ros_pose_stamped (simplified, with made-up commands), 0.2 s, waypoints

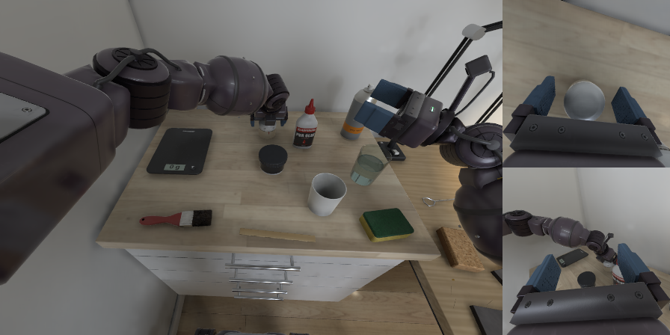R 557 -219 269, 57 81 14, 82 -58 1, 94. L 799 -31 53, 49 3 -87, 6 -100 0, 94. Camera 184 3 474, 68 3 -74, 4 -100 0
right_pose: {position: {x: 0.5566, y: -0.2194, z: 0.2685}, orientation: {x: -0.579, y: -0.305, z: -0.673, w: 0.346}}
right_gripper: {position: 0.0940}
left_pose: {position: {x: 0.7985, y: -0.0306, z: 0.0534}, orientation: {x: -0.966, y: -0.031, z: -0.255, w: 0.007}}
left_gripper: {position: 0.0937}

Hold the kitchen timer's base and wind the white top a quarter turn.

right_pose: {position: {x: 0.5568, y: -0.2194, z: 0.2681}, orientation: {x: -0.579, y: -0.305, z: -0.672, w: 0.346}}
left_pose: {position: {x: 0.7955, y: -0.0306, z: 0.0604}, orientation: {x: -0.967, y: -0.030, z: -0.255, w: 0.007}}
